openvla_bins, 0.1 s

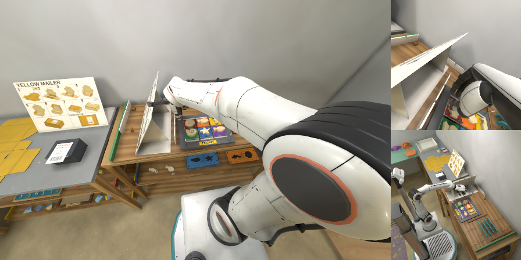R -95 -85 738, 1 59 81, -14 -80 59, 18, tips 21 47 176, 33 86 178, 9 86 178, -14 57 94, -30 55 85. Base. Camera 652, 0 -64 -76

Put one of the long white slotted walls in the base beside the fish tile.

127 127 128 129 119 118 34 128 128 128 128 128 128 128 128 128 128 128 128 128 128 128 128 128 128
